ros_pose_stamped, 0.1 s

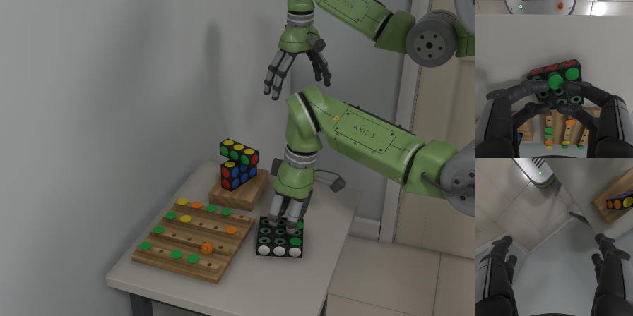R 460 -260 966, 0 0 -100, 65 76 0, 126, tips 18 -74 147, 18 74 147, -18 74 147, -18 -74 147. L 385 83 827, 13 0 -99, 4 100 0, 17, tips 19 19 130, 18 -14 131, -18 -12 129, -18 12 129. Base. Camera 156 949 1518, 31 -80 -52, -94 -35 -2
right_pose: {position: {x: 0.4604, y: -0.2601, z: 0.9662}, orientation: {x: 0.349, y: 0.937, z: 0.000, w: 0.001}}
right_gripper: {position: 0.1261}
right_thumb: {thumb_x: 0.0184, thumb_y: -0.0738, thumb_z: 0.1467}
right_index: {index_x: 0.0184, index_y: 0.0737, index_z: 0.1467}
right_middle: {middle_x: -0.0184, middle_y: 0.0737, middle_z: 0.1467}
right_ring: {ring_x: -0.0184, ring_y: -0.0737, ring_z: 0.1467}
left_pose: {position: {x: 0.3851, y: 0.0831, z: 0.8269}, orientation: {x: 0.020, y: 0.998, z: 0.000, w: 0.068}}
left_gripper: {position: 0.0170}
left_thumb: {thumb_x: 0.0185, thumb_y: 0.0187, thumb_z: 0.1302}
left_index: {index_x: 0.0184, index_y: -0.0142, index_z: 0.1307}
left_middle: {middle_x: -0.0184, middle_y: -0.0124, middle_z: 0.1288}
left_ring: {ring_x: -0.0184, ring_y: 0.0123, ring_z: 0.1290}
base: {forward: 0.0000, left: 0.0000, turn_left: 0.000}

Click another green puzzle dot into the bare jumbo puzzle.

right_pose: {position: {x: 0.4602, y: -0.2600, z: 0.9664}, orientation: {x: 0.349, y: 0.937, z: 0.000, w: 0.001}}
right_middle: {middle_x: -0.0184, middle_y: 0.0736, middle_z: 0.1467}
left_pose: {position: {x: 0.3851, y: 0.0832, z: 0.8271}, orientation: {x: 0.020, y: 0.997, z: -0.001, w: 0.068}}
left_gripper: {position: 0.0020}
left_thumb: {thumb_x: 0.0185, thumb_y: 0.0165, thumb_z: 0.1288}
left_index: {index_x: 0.0184, index_y: -0.0111, index_z: 0.1294}
left_middle: {middle_x: -0.0184, middle_y: -0.0128, middle_z: 0.1290}
left_ring: {ring_x: -0.0184, ring_y: 0.0127, ring_z: 0.1292}
